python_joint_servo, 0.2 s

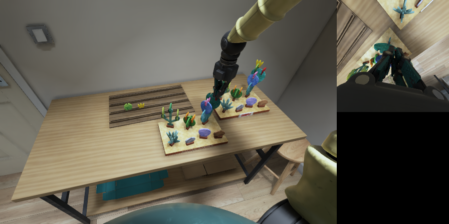R joints 157 23 -12 117 -27 -37 67, 609 -444 228, 0 0 -100, -91 -41 0, 4. Torso joints 651. Base. Camera 127 -27 701, 66 -23 -71, -33 -94 0
arm.servo_j([2.738, 0.410, -0.204, 2.043, -0.473, -0.652, 1.170])
arm.gripper.move(0.004)
torso.move(0.651)
base.move(0.000, 0.000, 0.000)

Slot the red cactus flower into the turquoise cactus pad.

arm.servo_j([2.737, 0.409, -0.203, 2.042, -0.473, -0.651, 1.171])
arm.gripper.move(0.016)
